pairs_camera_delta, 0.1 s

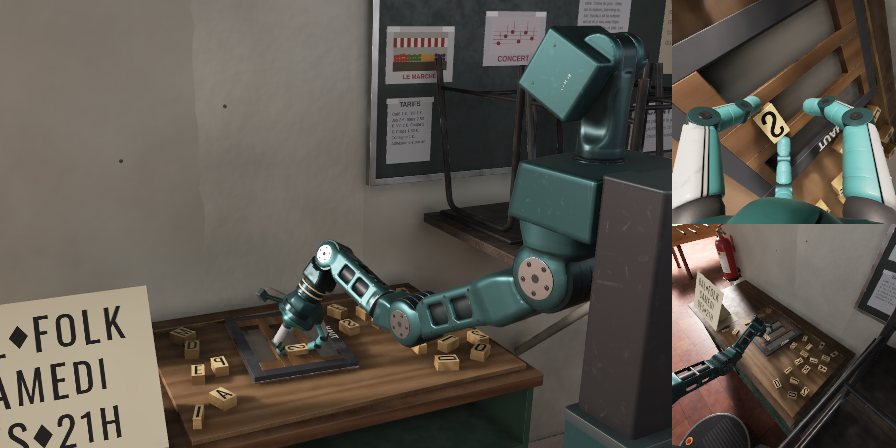R -94 260 1638, -19 69 70, 67 -43 60, 59, tips 0 -39 153, 30 17 152, -34 20 152. Base. Camera 765, 1 -96 -28

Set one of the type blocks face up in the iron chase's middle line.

position x=+0 y=-2 z=+0 rotation rx=-0.1 ry=+0.1 rz=+0.0 grip=+4 thumb thumb_x=+0 thumb_y=+0 thumb_z=+0 index index_x=+0 index_y=+0 index_z=+0 middle middle_x=-5 middle_y=+3 middle_z=+1 | base forward=+0 left=+0 turn_left=+0.0
